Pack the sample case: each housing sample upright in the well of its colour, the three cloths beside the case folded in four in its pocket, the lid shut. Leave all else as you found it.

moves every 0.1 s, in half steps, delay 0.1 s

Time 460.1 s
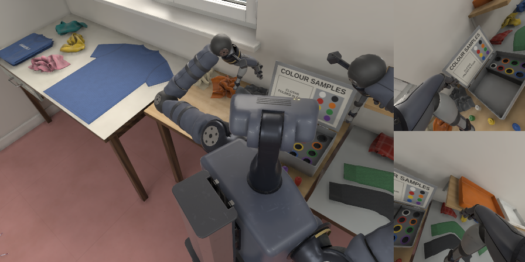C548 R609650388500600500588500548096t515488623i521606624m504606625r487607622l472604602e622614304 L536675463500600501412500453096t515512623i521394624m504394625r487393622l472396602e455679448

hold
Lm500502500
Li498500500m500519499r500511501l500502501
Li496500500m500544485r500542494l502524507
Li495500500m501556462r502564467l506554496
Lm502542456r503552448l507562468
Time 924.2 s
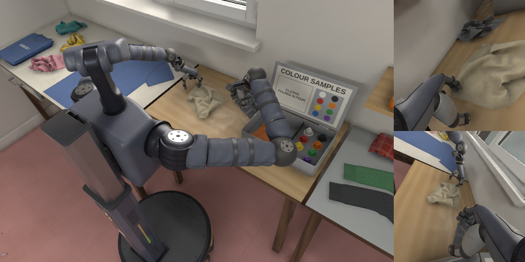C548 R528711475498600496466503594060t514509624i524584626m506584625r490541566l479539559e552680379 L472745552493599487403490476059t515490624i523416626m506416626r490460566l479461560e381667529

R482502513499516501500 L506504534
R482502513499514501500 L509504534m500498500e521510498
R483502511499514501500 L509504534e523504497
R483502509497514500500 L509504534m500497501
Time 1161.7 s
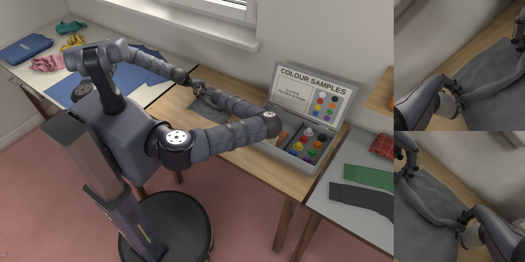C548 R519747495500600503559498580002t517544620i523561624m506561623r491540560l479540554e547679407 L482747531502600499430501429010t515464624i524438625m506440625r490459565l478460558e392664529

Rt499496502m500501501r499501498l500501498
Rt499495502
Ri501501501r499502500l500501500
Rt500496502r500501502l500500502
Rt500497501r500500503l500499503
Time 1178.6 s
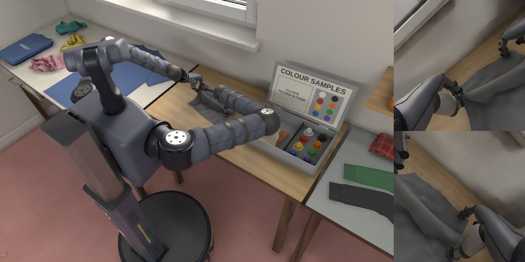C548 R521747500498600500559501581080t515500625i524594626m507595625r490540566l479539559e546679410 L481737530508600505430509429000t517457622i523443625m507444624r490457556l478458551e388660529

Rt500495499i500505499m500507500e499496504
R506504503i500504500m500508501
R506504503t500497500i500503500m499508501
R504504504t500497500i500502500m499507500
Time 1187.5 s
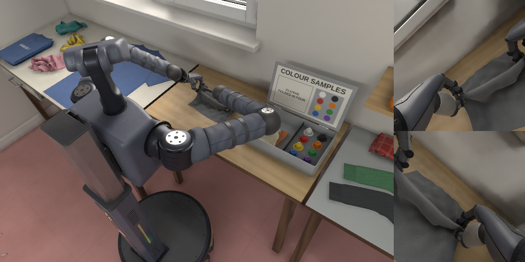C548 R520747498497600498559503580000t516542623i523556624m506555624r490542557l478542551e546677410 L481737530508600505430509429000t517457622i523443625m507444624r490457556l478458551e388660529

R501490499503500497500
R501482499504500496500
R501478496506500497500
R501474496507500496500 L500498500
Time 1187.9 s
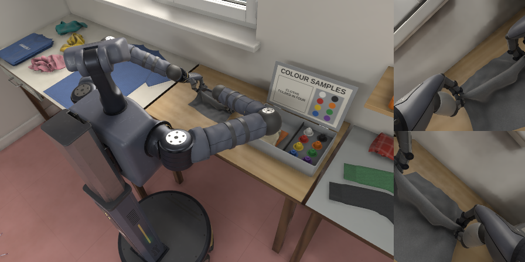C548 R520745497498600500559501580000t516542623i523556624m506555624r490542556l478542551e546677409 L481737530508600505430509429000t517457622i523443625m507444624r490457556l478458551e388660529

R501474496508500494500 L500496500503500497500
R501474496510500493500 L499494499504500496500
R500474497510500493500 L499492499506500494500
R500474497511500491500 L499490499506500494500
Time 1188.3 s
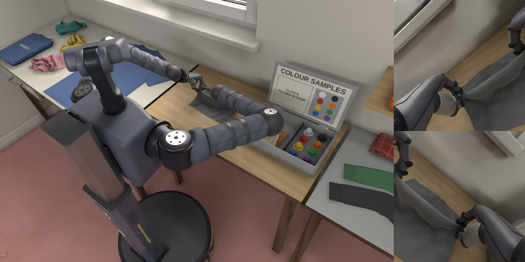C548 R520740497502600506559494580000t516542623i523556624m506555624r490542556l478542551e547675407 L481736530509599507430511429000t517457622i523443625m507444624r490457556l478458551e387660529

R500476497511500491500e503490494 L499490499504500496500
R500476497511500491500 L499490499506500494500
R500476497513500490500 L499488499510500490500
R497478497517502489500 L497486497514498486500
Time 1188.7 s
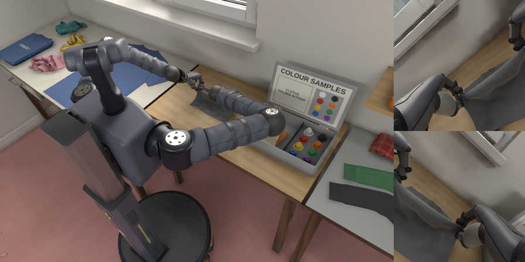C548 R521734497509598515558483579000t516542623i523556624m506555624r490542556l478542551e548674405 L481734530514598512431518430000t517456622i523443625m507444624r490457556l478458551e385661529

R496478496518502487500 L497484497515498484500
R497480497520500486500 L497482497517500483500e489510500
R499480496518500484500 L497480497518500484500
R499480496520500486500 L497478497518500484500
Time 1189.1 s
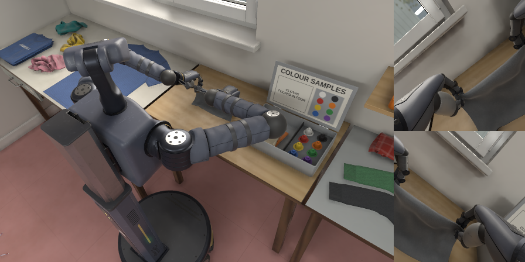C548 R520729497518595527557468576000t516542623i523556624m506555624r490542556l478542551e549675403 L481730530524595521434532432000t517456622i523443625m507444624r490457556l478458551e382663529

R499482499518500487500 L497480497515500484500
R499486499514500489500e499502501 L499482499513500487500
R499490499510500493500 L499486499508500491500
R499494499507500496500 L499490501506500494500
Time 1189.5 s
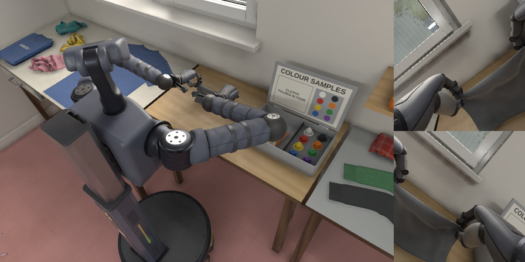C548 R520725496526589538553454571000t516542622i523556624m506555624r490542556l478542551e549676402 L481726530534588532439547436000t517456622i523443624m507444624r490457556l478458551e380666529

hold
R500500500501500499500 L500500500501500499500
R500500500
L499500499
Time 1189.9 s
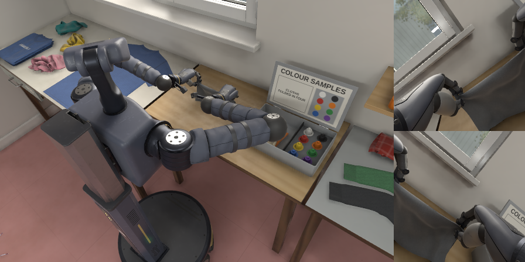C548 R521724496528587541552450569000t516542622i523556624m506555624r490542556l478542551e549677402 L481724530536587534440550438000t517456622i523443624m507444624r490457556l478458551e379666529

hold
hold
hold
hold
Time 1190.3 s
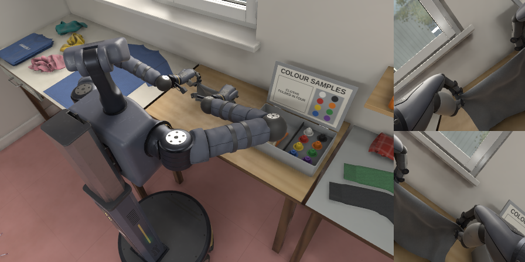C548 R520724496528587541552450569000t516542622i523556624m506555624r490542556l478542551e549677402 L481725530536587535440550438000t517456622i523443624m507444624r490457556l478458551e379667529

hold
hold
hold
hold
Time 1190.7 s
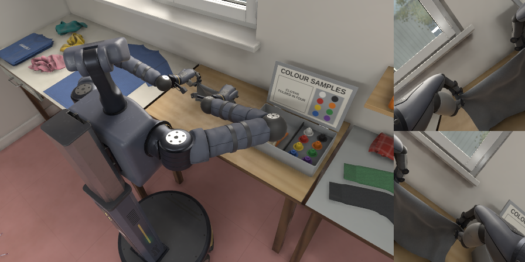C548 R520724496528587541552450569000t516542622i523556624m506555624r490542556l478542551e549677402 L481725530536587534440550438000t517456622i523443624m507444624r490457556l478458551e379667529

hold
hold
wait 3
R501496501501500499500 L501498501501500499500
R503494503503500497500 L503494503503500497500
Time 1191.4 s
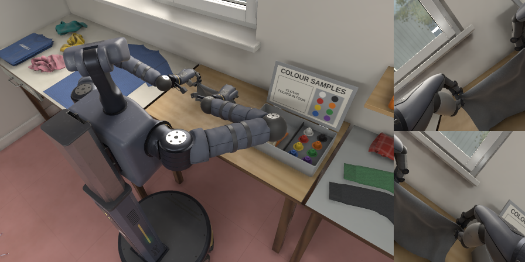C548 R520724496528587541552450569000t516542622i523556624m506555624r490542556l478542551e549677402 L481724530536586535440550438000t517456622i523443624m507444624r490457556l478458551e379667529

R506490506506500494500 L506490506506500494500
R509486508510500493500 L507486510508498491500
R510484513514500491500 L510484513511498489500
R511486514513502490500 L511484514513500487500e506502500
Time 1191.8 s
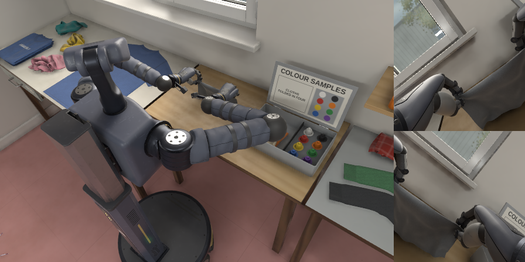C548 R522722498532583546550444566000t516542622i523556625m506555624r490542556l478542551e549677402 L482722531540583539443556440000t517456622i523443624m507444624r490457556l478458551e379667529

R513490515513502490500 L514490517511500489500e508504500
R516494515511500491500 L516494518511500491500
R517496517510500493500e497500506 L516496518510500493500
R519496518510500493500 L516494518508500491500
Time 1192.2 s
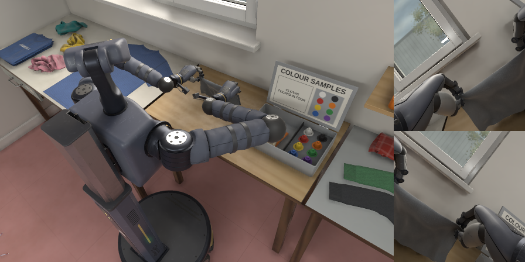C548 R526720502538576553546435560000t516542622i523556625m506555624r490542556l478542551e548678403 L486720536547575546448566445000t517456622i523443624m507444624r490457556l478458551e381669529

R514496520508500494500 L516498518507500493500
R514500517507500496500 L514500517506500494500
R510498513506500497500 L510500513504500496500
R507500507503500497500 L504500507503500497500
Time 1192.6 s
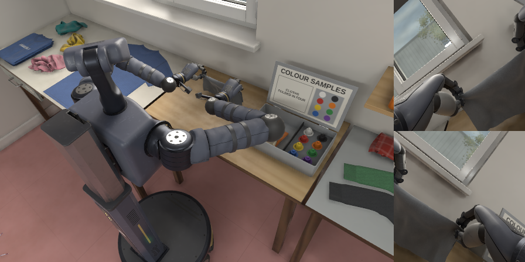C548 R529719506541572557544430557000t516542622i523556625m506555624r490542556l478542551e548679404 L489719539550572549451570448000t517456622i523443624m507444624r490457556l478458551e383671529

R503502503503500497500 L500502503503500497500
R499508499 L499506499
R496514496503500497500 L496512496503500497500
R493516493506500497500 L494516492504500496500
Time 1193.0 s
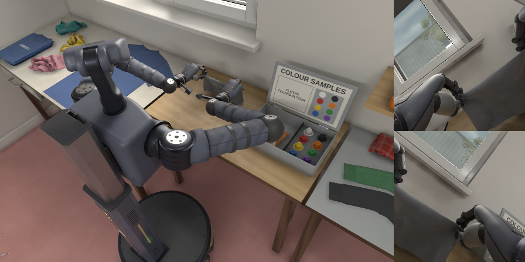C548 R529720506542570558543429556000t516542622i523556625m506555624r490542556l478542551e548680404 L489720540551570550452571449000t517456622i523443624m507444624r490457556l478458551e383672529

R490516487 L490518487
R487516482 L486516483
R484512479e500504497 L483512480e499506499
R481512479 L483512480e499504499
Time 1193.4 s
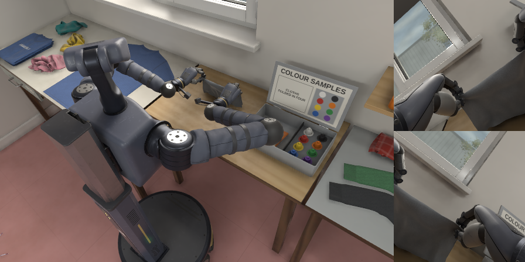C548 R527723503542568559542427554000t516542622i523556625m506555624r490542556l478542551e547684404 L487724537552568551453573450000t517456622i523443624m507444624r490457556l478458551e382675529

R483508480 L483508480e493508499
R481508479 L481508479e493508499
R481508479 L481508479e496506499
R483508480 L483508480
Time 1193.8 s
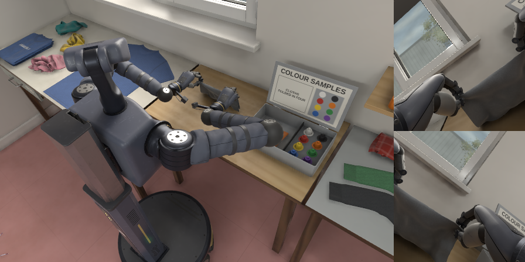C548 R523725499542568559542427554000t516542622i523556625m506555624r490542556l478542551e547685403 L483725532552568551453573450000t517456622i523443624m507444624r490457556l478458551e381677528

R483510480 L481510479
R486510480497500500500 L483510480499500501500
R490506487 L490506487
hold
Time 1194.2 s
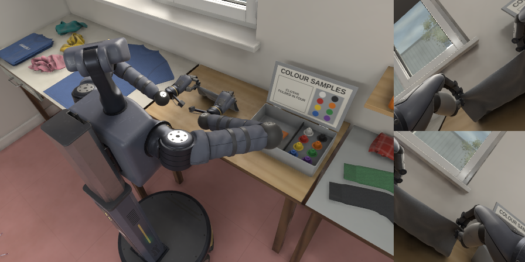C548 R519727495542569559542428555000t516542622i523556625m506555624r490542556l478542551e547687402 L480727528552569551453572450000t517456622i523443624m507444624r490457556l478458551e380678528

hold
R500500500
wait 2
R497502497 L499502499
R496504496 L496504496
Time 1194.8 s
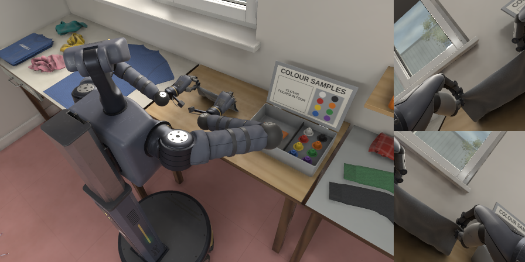C548 R519727495542569559542428555000t516542622i523556625m506555624r490542556l478542551e547687402 L480727528552569551453572450000t517456622i523443624m507444624r490457556l478458551e379678528

R493506490 L491506492
R490508487 L489508486
R487512485499500501500 L486512483499500501500
R486514483e499506501 L486516483e499502499
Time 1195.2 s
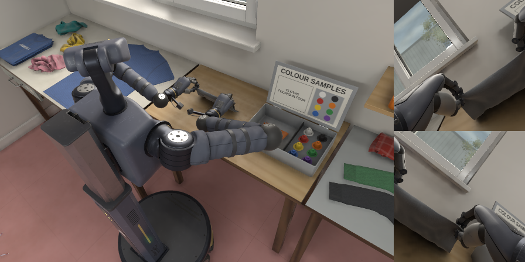C548 R517729492542570558542428555000t516542622i523556625m506555624r490542556l478542551e546689402 L478729525551569550452572450000t517456622i523443624m507444624r490457556l478458551e379680528

R484516482499500501500e497506503 L486518483499500501500
R486518483 L486518483
R486520483499500501500 L486520483499500501500
R487520485499500501500 L487520485
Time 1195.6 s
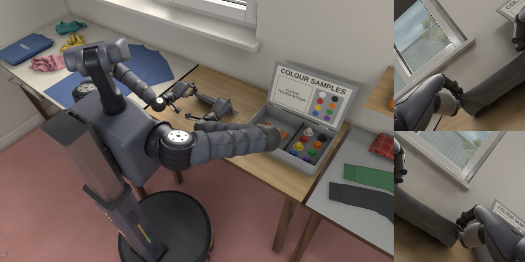C548 R514733489542570558543429556000t516542622i523556625m506555624r490542556l478542551e546690402 L475733522551570550452571449000t517456622i523443624m507444624r490457556l478458551e379681528

R487520485497500503500 L487520485497500503500
R487520485497500503500 L487520485
R487520485496500501500 L486520486497500503500
R489520486496500501500 L489520486496500504500
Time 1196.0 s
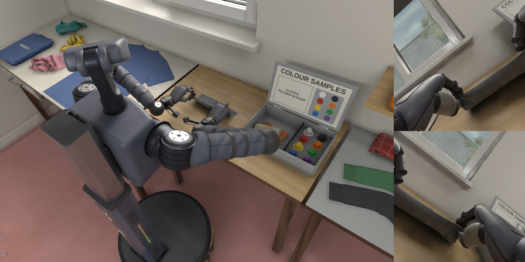C548 R511737486540572556544431557000t516542622i523556625m506555624r490542556l478542551e545694401 L472737519550572549451570448000t517456622i523443624m507444624r490457556l478458551e378684527

R489520486496500504500 L489520486496500504500
R487520485494500506500e496504501 L487520485496500504500e503504500
R487518485493500504500 L486518483494500506500
R487516485493500504500 L487516485493500507500
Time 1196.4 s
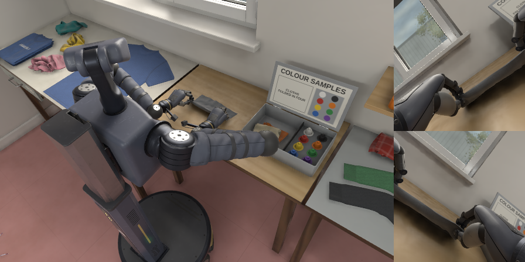C548 R509741482538575554546434560000t516542622i523556625m506555624r490542556l478542551e544696401 L469742516548575546449566446000t517456622i523443624m507444624r490457556l478458551e378686526

R486514483490500507500 L486514483492500509500
R484510482489500509500 L486510483492500509500
R486508483490500507500 L486508483490500510500
R487506485490500507500 L487506485490500510500
